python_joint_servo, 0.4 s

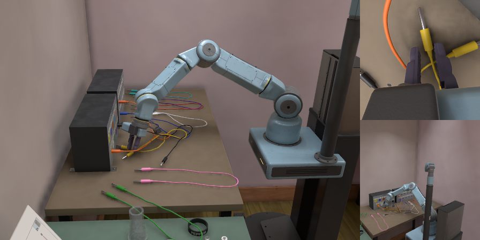R joints 15 58 43 81 -46 40 -25, 713 143 32, 28 30 -91, 73 -69 0, 20. Torso joints 511. Base. Camera 621 1401 748, -6 -90 -43, -100 7 1
arm.servo_j([0.263, 1.008, 0.745, 1.413, -0.801, 0.703, -0.434])
arm.gripper.move(0.020)
torso.move(0.511)
base.move(0.000, 0.000, 0.000)

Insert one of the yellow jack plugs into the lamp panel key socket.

arm.servo_j([0.243, 1.043, 0.727, 1.384, -0.809, 0.681, -0.428])
arm.gripper.move(0.000)
